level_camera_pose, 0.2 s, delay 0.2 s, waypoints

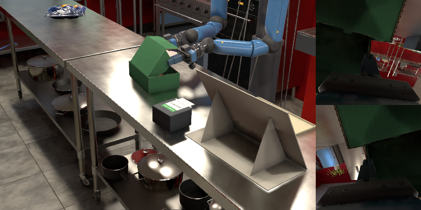R -34 697 2042, -92 19 -35, 34 -6 -94, 2. L 52 694 1848, -85 19 -49, 51 7 -86, 2. Base. Camera 1801, 0 44 90, 100 0 0
R492674760408519465534494406002 L513673712415519451551507414002 B500500500

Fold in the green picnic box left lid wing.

R493676761408512462537494407018 L514676712414512451550507414000
